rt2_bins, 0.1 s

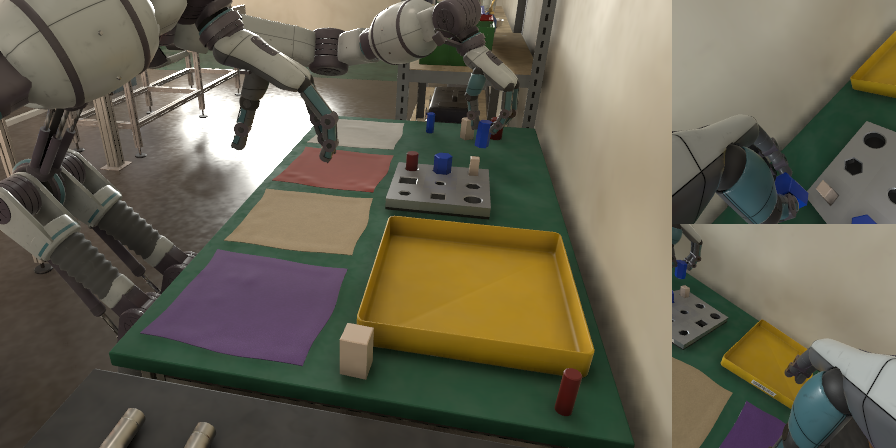R 583 -302 1036, 0 0 -100, 100 0 0, 119, tips 21 -13 152, 30 130 154, 6 130 155. L 908 193 938, -5 1 -100, -95 31 5, 19, tips 22 -34 153, 30 -77 154, 6 -69 154. Base. Camera 840 -1034 1303, -20 86 -47, 97 23 0

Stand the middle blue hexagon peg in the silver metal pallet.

0 128 128 128 128 128 128 0 128 128 128 128 128 128 128 128 128 126 115 128 128 129 123 247 128 128 128 128 128 128 128 128 128 128 128 128
